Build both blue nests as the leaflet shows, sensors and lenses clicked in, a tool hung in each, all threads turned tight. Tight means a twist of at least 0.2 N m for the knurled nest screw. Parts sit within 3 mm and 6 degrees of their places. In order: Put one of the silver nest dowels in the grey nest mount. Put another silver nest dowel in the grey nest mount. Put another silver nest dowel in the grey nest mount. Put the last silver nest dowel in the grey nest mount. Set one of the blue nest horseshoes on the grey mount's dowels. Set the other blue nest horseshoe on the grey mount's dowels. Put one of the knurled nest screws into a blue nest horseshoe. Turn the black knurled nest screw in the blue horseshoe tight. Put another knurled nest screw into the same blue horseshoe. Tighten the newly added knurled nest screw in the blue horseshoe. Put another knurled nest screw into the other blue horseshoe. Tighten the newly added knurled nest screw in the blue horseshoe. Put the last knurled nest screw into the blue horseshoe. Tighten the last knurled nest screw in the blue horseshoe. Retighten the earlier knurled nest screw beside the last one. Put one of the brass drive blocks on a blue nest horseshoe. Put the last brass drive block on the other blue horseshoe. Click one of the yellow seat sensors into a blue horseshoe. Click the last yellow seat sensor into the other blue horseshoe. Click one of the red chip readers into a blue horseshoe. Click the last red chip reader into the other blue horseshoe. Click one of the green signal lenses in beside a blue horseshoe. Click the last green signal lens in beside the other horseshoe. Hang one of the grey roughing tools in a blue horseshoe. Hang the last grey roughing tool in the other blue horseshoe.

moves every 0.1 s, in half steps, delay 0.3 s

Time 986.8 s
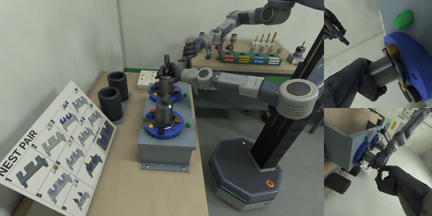C539 R524593479402517501499500400000t532578594i529610621m505540563r490538559l478537555e621571567 L497608437404528500500499400026t520482623i522428626m504455613r491464603l487468592e601575358

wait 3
L501490501t497483498i499504500m501503498r501503496l500501499
Lt499500500i500499500m500501500r500501500l500500501
Lt500501500i500499500m500499500r500499500l499499500
Lt499501500i500498500m499497500r499497500
Lt498501500i500497500m499496500r499496501l497498501
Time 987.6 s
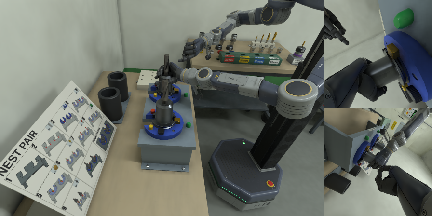C539 R525593479402517501499500400000t532578594i529610621m505540563r490538559l478537555e621571567 L497607437404528500499500400029t522485623i522427626m504455613r491464603l488468592e601575358

Lt495504500i500493499m497487504r496487507l491487509
Lt493511501i499485499m497470509r495467515l488462516
Lt493520500i499476498m499461510r495461516l494437509
Lt495521499i499480499m500470507r499464510l497445501
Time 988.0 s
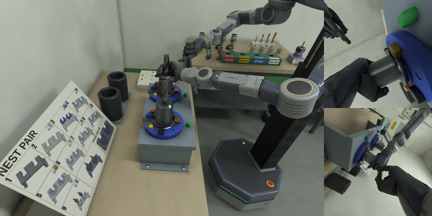C539 R525593479402517501499500400000t532578594i529610621m505540563r490538559l478537555e621571567 L497606437404528502499502400037t523488623i522423626m503450614r489458606l484464595e601574358

Lt495518497i500490500m503476503r501478504l499474497
Lr502486501l499491497
Lt498502499i500502501m502491500r501488500l499499500
L500510500t497497500r501491499l500498499
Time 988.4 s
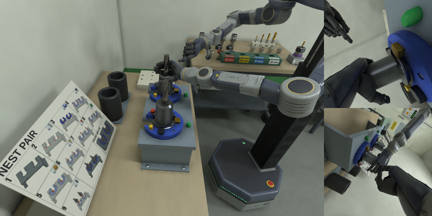C539 R525593479402517501499500400000t532578594i529610621m505540563r490538559l478537555e620571567 L497605437404528502498503400093t516513622i521399625m502410625r486413622l473402606e600573358

Lt498494501i500501500r501495499
Lt499492503
Lt501491503r500499500
Lt502490503l499497499
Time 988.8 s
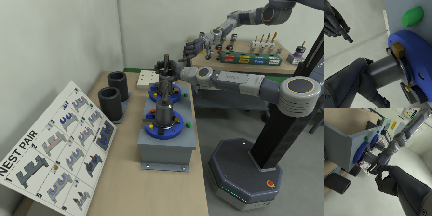C539 R525593479402517501499500400000t532578594i529610621m505540563r490538559l478537555e620571567 L497605437404529502498503400096t513513621i521401626m503401625r487401622l473403606e600573358

Lt502493501
Lt501497500
Lt501499500
hold
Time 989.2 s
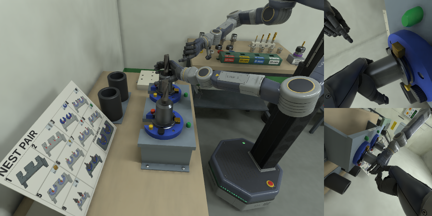C539 R525593479402517501499500400000t532578594i529610621m505540563r490538559l478537555e620571567 L497605437404529503498503400090t514506624i521401625m503401625r487400622l473402606e600572357

hold
L506510500t501499501
L514508500
L533504501
L555498500t501499500
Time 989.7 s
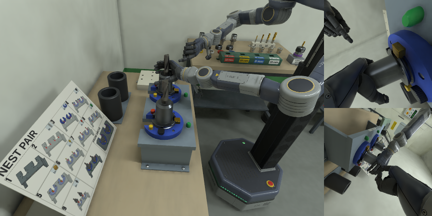C539 R525593479402517501499500400000t532578594i529610621m505540563r490538559l478537555e620571567 L498605437404529502498503400090t515505624i521401625m503401625r487400622l472400605e600572357

L573492496t501500500
L583484494t500502500
L586474494t499501500
L583464497e538508467
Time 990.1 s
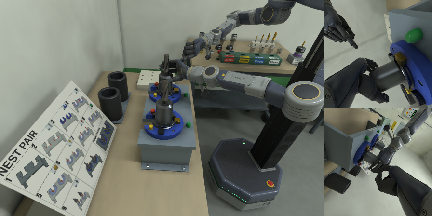C539 R525593479402517501499499400000t532578594i529610621m505540563r490538559l478537555e621571567 L508604437404529502499503400088t516504624i521401625m503401625r487400622l472400605e606576352

L574458499
L562456499
L548466499
L531478499
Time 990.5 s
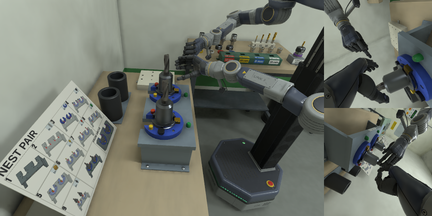C539 R525593479402517501499500400000t532578594i529610621m505540563r490538559l478537555e620571567 L526596437404529502499503400089t515505624i521401625m504401625r487400622l472400605e615578344

L516488498
L507494498
hold
hold
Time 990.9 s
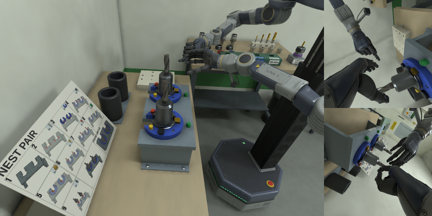C539 R525593479402517501499500400000t532578594i529610621m505540563r490538559l478537555e620571567 L533590437405530501499503400089t515505624i521401625m504401625r487400622l472400605e617576341

hold
hold
hold
L501500501
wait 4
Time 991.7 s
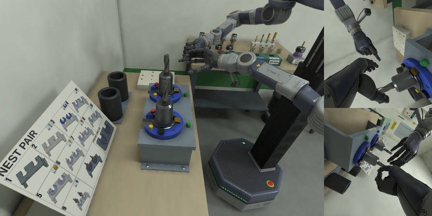C539 R525593479402517501499500400000t532578594i529610621m505540563r490538559l478537555e620571567 L533591437405530501499503400089t515505624i521401625m504401625r487400622l472400605e617576341

hold
hold
hold
hold
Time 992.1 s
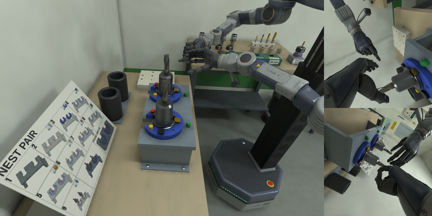C539 R525593479402517501499500400000t532578594i529610621m505540563r490538559l478537555e620571567 L533590437405530501499503400089t515505624i521401625m504401625r487400622l472400605e616576341

hold
hold
hold
hold
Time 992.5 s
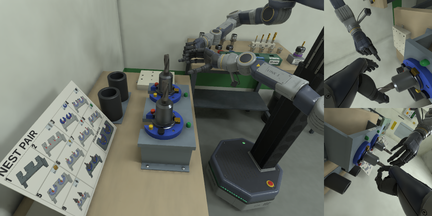C539 R525593479402517501499500400000t532578594i529610621m505540563r490538559l478537555e620571567 L533590437405530501499503400089t515505624i521401625m504401625r487400622l472400605e616576341

done
